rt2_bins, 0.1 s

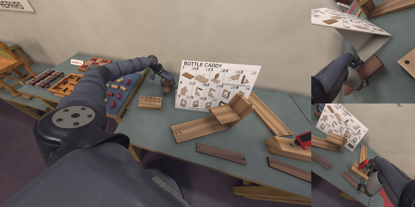R 469 -361 315, 0 0 -100, 88 48 0, 7, tips 17 31 106, 18 63 108, 7 44 74, -10 40 66, -21 39 59. L 613 365 51, 14 9 -99, -51 86 0, 39, tips 16 -20 124, 21 -74 125, 4 -74 125, -12 -73 122, -28 -70 109. Base. Head 40 51. Camera 109 49 568, 48 41 -77, 64 -77 0

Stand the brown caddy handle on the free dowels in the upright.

0 128 128 127 128 128 128 234 128 128 128 128 128 128 128 128 128 128 128 128 128 128 128 128 128 128 128 128 128 191 128 128 128 128 128 128 128 128 128 128 128 128 128 128 128 128 128 128 128 128
